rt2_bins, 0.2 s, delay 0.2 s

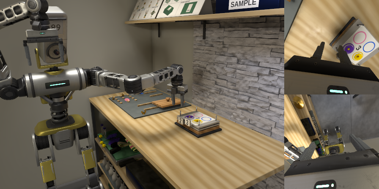R 337 -52 452, 0 0 -100, 0 -100 0, 110. L 283 632 121, -4 9 -99, 90 44 0, 45. Base. Camera 1311 -124 571, -85 43 -29, 46 89 -4

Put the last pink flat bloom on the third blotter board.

0 128 128 128 128 128 128 0 83 118 125 129 130 155 150 128 128 128
